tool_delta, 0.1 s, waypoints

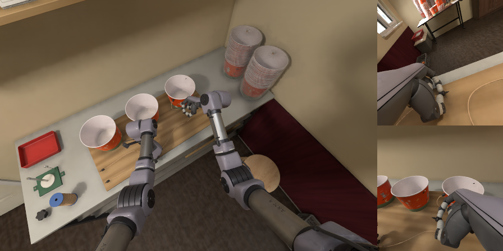R -19 696 391, -49 81 -33, -41 12 90, 0, tips 14 36 108, 21 54 110, 5 45 62, -12 43 56, -28 40 51. L -198 844 202, -14 99 3, -73 -12 67, 0, tips 15 -36 108, 22 -54 110, 5 -43 69, -11 -40 61, -27 -38 56. Base. Camera 859, 0 91 42, 100 0 0

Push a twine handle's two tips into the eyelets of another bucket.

R500500500500499500500t508523486i499477480m500500500r500500500l501499501 L501502482500500500501t505477485i498523482m500500498r500500497l500500499 B500500500
